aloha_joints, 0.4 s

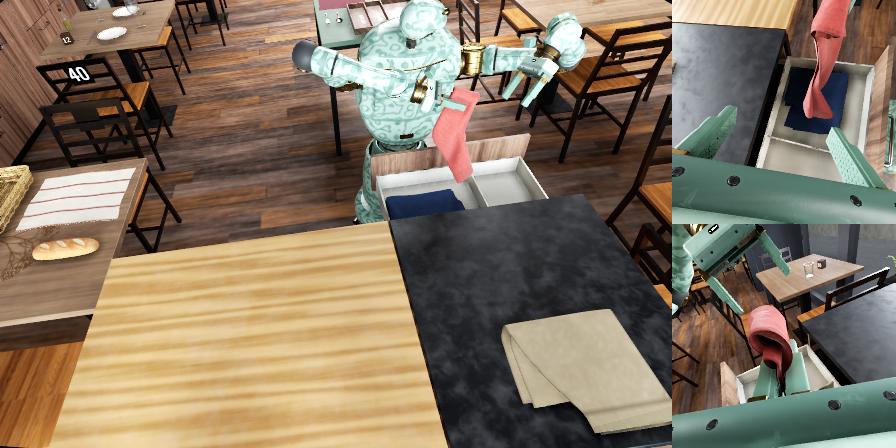R joints 154 29 -118 116 -119 -1 -117, 518 77 1077, 28 91 -30, 96 -29 1, 5. L joints 120 62 -60 103 149 -104 -8, 535 234 1090, 30 -59 -75, -95 -8 -31, 100. Torso joints 146. Base. Camera 1580 -350 1780, -68 0 -74, 10 99 -9
[2.096, 1.081, -1.056, 1.793, 2.605, -1.818, -0.136, 0.91, 2.681, 0.507, -2.067, 2.028, -2.078, -0.021, -2.042, 0.05, 0.146, 0.000, 0.000, 0.000]

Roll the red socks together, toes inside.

[2.097, 1.079, -1.057, 1.792, 2.606, -1.820, -0.135, 0.91, 2.675, 0.509, -2.059, 2.028, -1.988, -0.010, -1.951, 0.04, 0.146, 0.000, 0.000, 0.000]
